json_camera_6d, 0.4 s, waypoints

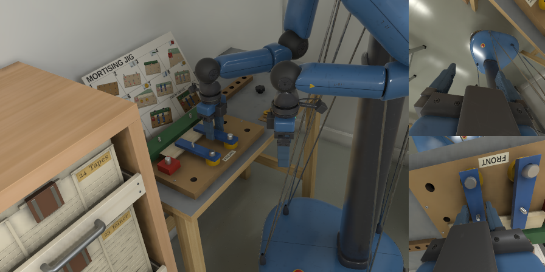R 34 -14 1283, 11 81 58, -61 52 -60, 41. L 217 39 1060, 11 81 58, 22 -59 78, 94. Base. Camera 1596, -11 -81 -58
{"right": {"position": [0.034, -0.014, 1.283], "rotation": [0.783, 0.287, -0.551, -0.611, 0.517, -0.599], "gripper": 0.041}, "left": {"position": [0.217, 0.039, 1.060], "rotation": [-0.969, -0.047, 0.244, 0.224, -0.590, 0.776], "gripper": 0.094}, "base": [0.000, 0.000, 0.000]}

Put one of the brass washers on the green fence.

{"right": {"position": [0.034, -0.018, 1.280], "rotation": [0.778, 0.300, -0.552, -0.619, 0.513, -0.594], "gripper": 0.047}, "left": {"position": [0.217, 0.039, 1.059], "rotation": [-0.969, -0.047, 0.244, 0.224, -0.590, 0.776], "gripper": 0.094}, "base": [0.000, -0.001, 0.000]}
